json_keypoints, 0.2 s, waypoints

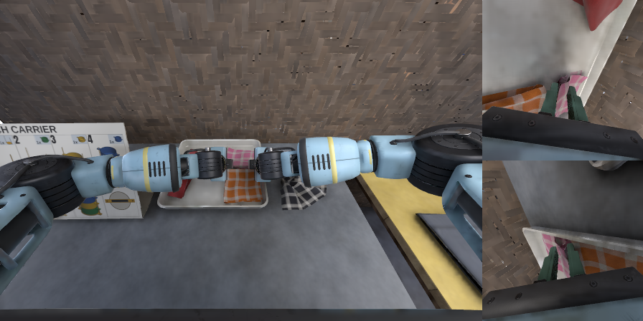R 628 -59 844, 69 11 -72, -72 0 -69, 18. L 630 64 844, 69 -10 -71, 72 1 70, 18. Base. Head 0 46. Camera 197 0 1306, 70 0 -72, 0 -100 0
{"right": {"points": [545.0, -72.2, 930.2, 641.2, -59.1, 857.1, 613.9, -59.1, 831.0]}, "left": {"points": [546.9, 76.4, 930.0, 643.9, 64.1, 857.8, 616.5, 63.9, 831.2]}, "base": [0.0, 0.0, 0.000], "head": [0.001, 0.799]}

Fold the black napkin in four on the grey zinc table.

{"right": {"points": [543.0, -72.3, 935.2, 639.2, -59.1, 862.1, 611.9, -59.1, 836.0]}, "left": {"points": [545.8, 75.4, 935.8, 642.1, 63.1, 862.7, 614.4, 62.9, 836.4]}}
